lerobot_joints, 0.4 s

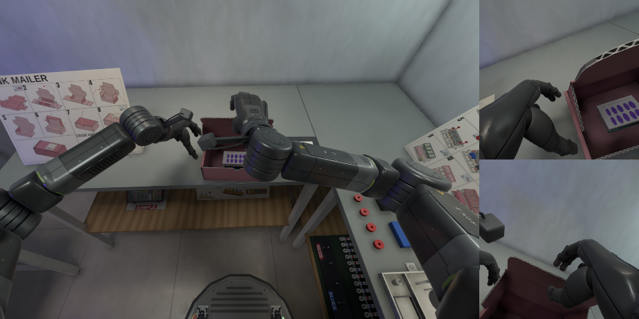R joints 62 24 -72 122 -5 -85 83, 506 11 1030, 59 24 -77, 80 -4 60, 36, tips 15 21 124, 23 73 125, 6 72 125, -10 40 66, -22 39 60. L joints 53 44 -58 102 45 -60 62, 541 143 888, 1 -37 -93, -100 -5 1, 86, tips 15 4 125, 24 -98 125, 7 -98 125, -10 -40 66, -21 -39 59. Torso joints 300. Base. Head 0 50. Camera 87 1 1384, 62 0 -79, 0 -100 0
{"right_j1.pos": 61.9, "right_j2.pos": 23.8, "right_j3.pos": -72.3, "right_j4.pos": 121.6, "right_j5.pos": -5.1, "right_j6.pos": -85.3, "right_j7.pos": 83.1, "right_grip.pos": 38, "right_thumb_x.pos": 15.0, "right_thumb_y.pos": 21.1, "right_thumb_z.pos": 124.2, "right_index_x.pos": 23.4, "right_index_y.pos": 72.6, "right_index_z.pos": 125.4, "right_middle_x.pos": 6.3, "right_middle_y.pos": 72.4, "right_middle_z.pos": 125.0, "right_ring_x.pos": -10.3, "right_ring_y.pos": 40.0, "right_ring_z.pos": 65.8, "right_little_x.pos": -21.8, "right_little_y.pos": 38.7, "right_little_z.pos": 59.8, "left_j1.pos": 52.9, "left_j2.pos": 43.8, "left_j3.pos": -57.5, "left_j4.pos": 102.1, "left_j5.pos": 45.5, "left_j6.pos": -60.5, "left_j7.pos": 62.3, "left_grip.pos": 90, "left_thumb_x.pos": 14.9, "left_thumb_y.pos": 3.6, "left_thumb_z.pos": 124.5, "left_index_x.pos": 24.0, "left_index_y.pos": -97.5, "left_index_z.pos": 125.5, "left_middle_x.pos": 6.8, "left_middle_y.pos": -97.6, "left_middle_z.pos": 125.5, "left_ring_x.pos": -9.7, "left_ring_y.pos": -40.2, "left_ring_z.pos": 65.8, "left_little_x.pos": -21.4, "left_little_y.pos": -38.9, "left_little_z.pos": 59.3, "t1.pos": 300.0, "forward.pos": 0.0, "left.pos": 0.0, "turn_left.pos": 0.0, "pan.pos": -0.1, "tilt.pos": 49.9}

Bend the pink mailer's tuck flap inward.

{"right_j1.pos": 61.7, "right_j2.pos": 23.9, "right_j3.pos": -72.4, "right_j4.pos": 121.5, "right_j5.pos": -5.3, "right_j6.pos": -85.0, "right_j7.pos": 83.2, "right_grip.pos": 38, "right_thumb_x.pos": 15.2, "right_thumb_y.pos": 21.0, "right_thumb_z.pos": 124.2, "right_index_x.pos": 23.3, "right_index_y.pos": 72.7, "right_index_z.pos": 125.3, "right_middle_x.pos": 6.3, "right_middle_y.pos": 72.4, "right_middle_z.pos": 125.0, "right_ring_x.pos": -10.4, "right_ring_y.pos": 40.0, "right_ring_z.pos": 65.7, "right_little_x.pos": -21.5, "right_little_y.pos": 38.6, "right_little_z.pos": 59.8, "left_j1.pos": 50.2, "left_j2.pos": 41.0, "left_j3.pos": -58.8, "left_j4.pos": 99.7, "left_j5.pos": 41.1, "left_j6.pos": -58.2, "left_j7.pos": 63.6, "left_grip.pos": 89, "left_thumb_x.pos": 14.8, "left_thumb_y.pos": 3.2, "left_thumb_z.pos": 124.5, "left_index_x.pos": 24.0, "left_index_y.pos": -97.5, "left_index_z.pos": 125.5, "left_middle_x.pos": 6.7, "left_middle_y.pos": -97.1, "left_middle_z.pos": 125.5, "left_ring_x.pos": -9.8, "left_ring_y.pos": -40.1, "left_ring_z.pos": 65.7, "left_little_x.pos": -21.2, "left_little_y.pos": -38.9, "left_little_z.pos": 59.4, "t1.pos": 300.0, "forward.pos": 0.0, "left.pos": 0.0, "turn_left.pos": 0.0, "pan.pos": -0.3, "tilt.pos": 49.9}
